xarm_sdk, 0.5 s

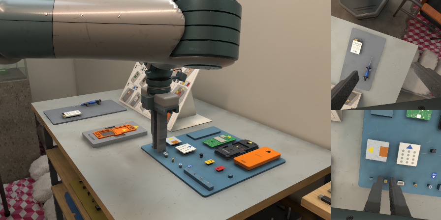R 469 -418 27, 0 0 -100, -46 -89 0, 15. L 612 166 259, 0 0 -100, 0 100 0, 128. Base. Camera -183 -811 402, 82 47 -33, 50 -87 0
right.set_servo_cartesian([468.8, -418.2, 26.6, -180.0, 0.1, -27.5])
right.set_gripper_position(102)
left.set_servo_cartesian([612.1, 166.2, 258.7, 179.9, -0.1, -179.9])
left.set_gripper_position(850)
base.move(0.0, 0.0, 0.0)

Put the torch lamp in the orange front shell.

right.set_servo_cartesian([469.0, -418.0, 27.4, -179.9, 0.1, -27.5])
right.set_gripper_position(70)
left.set_servo_cartesian([611.9, 166.4, 258.8, 180.0, 0.0, -179.9])
